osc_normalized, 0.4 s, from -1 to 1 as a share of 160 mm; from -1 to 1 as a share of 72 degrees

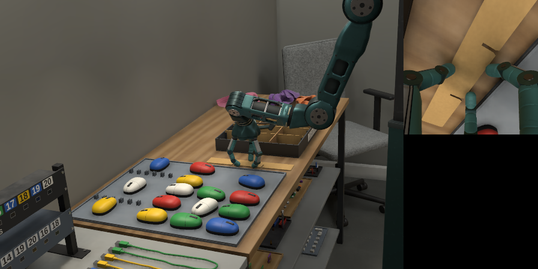R 445 106 16, 1 -1 -100, -37 93 -1, 52, tips 0 -35 152, 29 17 151, -29 17 151. Base. Camera -669 1366 701, 69 -65 -32, -70 -71 -7

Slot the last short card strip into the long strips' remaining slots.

[-0.005, -0.002, 0.135, 0.000, 0.000, 0.000, 0.50, 0.000, 0.000, 0.000, 0.000, 0.000, 0.000, 0.000, 0.000, 0.000, 0.000, 0.000, 0.000]
